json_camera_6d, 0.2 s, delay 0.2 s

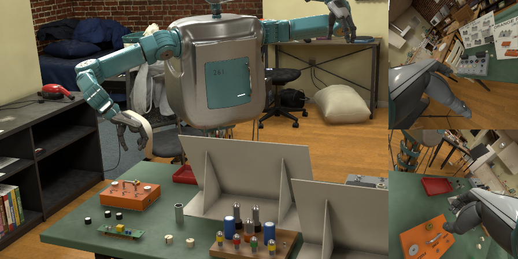R -214 60 1853, 6 95 31, 99 -9 9, 33, tips 15 23 124, 23 71 125, 7 71 125. L 533 -337 1952, 6 95 31, -41 -26 88, 96, tips 15 12 123, 21 -106 124, 4 -106 125. Base. Camera 807, -6 -95 -31
{"right": {"position": [-0.214, 0.060, 1.853], "rotation": [-0.112, -0.298, 0.948, 0.992, -0.091, 0.088], "gripper": 0.033, "thumb": [0.015, 0.023, 0.124], "index": [0.023, 0.071, 0.125], "middle": [0.007, 0.071, 0.125]}, "left": {"position": [0.533, -0.337, 1.952], "rotation": [-0.912, 0.177, -0.370, -0.406, -0.260, 0.876], "gripper": 0.096, "thumb": [0.015, 0.012, 0.123], "index": [0.021, -0.106, 0.124], "middle": [0.004, -0.106, 0.125]}, "base": [0.000, 0.000, 0.000]}

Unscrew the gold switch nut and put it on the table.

{"right": {"position": [-0.216, 0.077, 1.857], "rotation": [0.130, -0.311, 0.942, 0.990, -0.016, -0.142], "gripper": 0.033, "thumb": [0.015, 0.023, 0.124], "index": [0.023, 0.071, 0.125], "middle": [0.007, 0.070, 0.125]}, "left": {"position": [0.533, -0.337, 1.952], "rotation": [-0.912, 0.177, -0.370, -0.406, -0.260, 0.876], "gripper": 0.096, "thumb": [0.015, 0.012, 0.123], "index": [0.021, -0.106, 0.124], "middle": [0.004, -0.106, 0.125]}, "base": [0.000, 0.000, 0.000]}
